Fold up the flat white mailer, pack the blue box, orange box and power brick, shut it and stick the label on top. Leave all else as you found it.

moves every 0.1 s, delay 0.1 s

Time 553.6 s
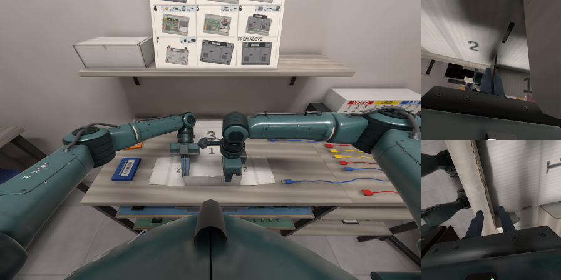C545 R514610315500600500500500600033e588548304 L474622321500569428600500500003e427562306 E500545

R500518500
R500511500
hold
R500500500
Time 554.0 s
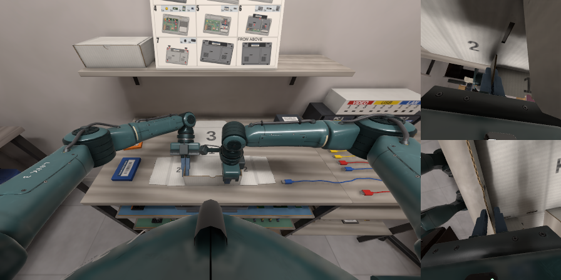C545 R514616315500600500500500600016e588552304 L474622321500570428600500500003e427562306 E500545

R500500500500500500484
hold
hold
hold
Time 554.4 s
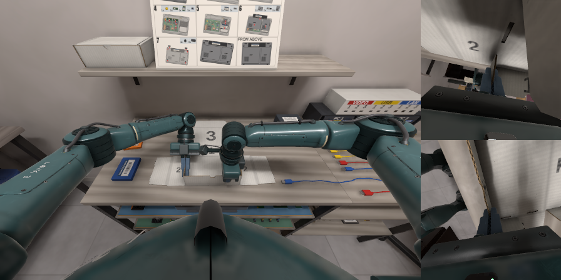C545 R514616315500600500500500600003e588552304 L474622321500570428600500500003e428562306 E500545

hold
hold
L499501500500500500540
L499501500500500500540
L500501500500500500540
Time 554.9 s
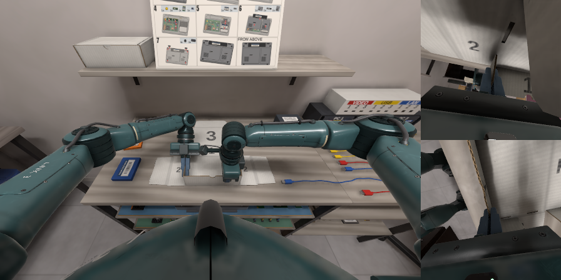C545 R514616315500600500499500600003e588552304 L473622321500570428600500500007e427562306 E500545

L500500500500500500534
hold
hold
hold
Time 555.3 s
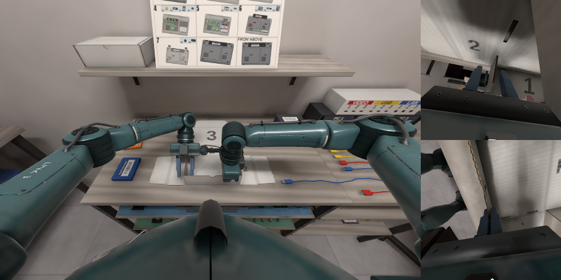C545 R514616315500600500500500600003e588552304 L473622321500570428600500500039e427562306 E500545

hold
L501494503502499500500
R500501500500499500500 L502484506505499500500
R500502496 L501482511508499500500
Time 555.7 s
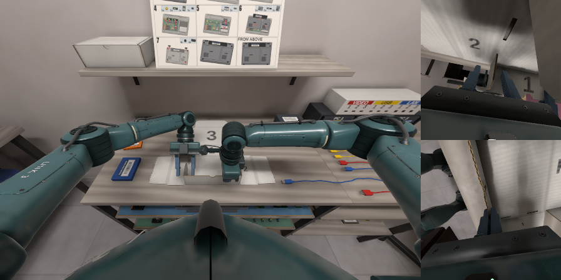C545 R514616315500600500500500600003e588552304 L474621322501570429600500501046e427562306 E500545

R498502487 L499487515509499500500
R496501478 L498494518507500500500
R495501473498500500500e497501501 L497499520e510492504
R495501471e497502501 L496503521
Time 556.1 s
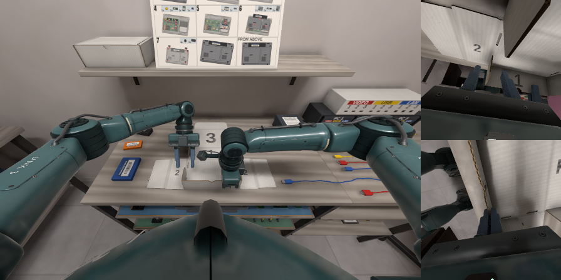C545 R513616309500600502499498600003e588552304 L473615329501579438600500501046e425557307 E500545

R495501470e496504501 L496506521
R496501472e495504501 L497508519
R497501476e495504501 L498509515500501500500
R497501483e497503501 L498507510
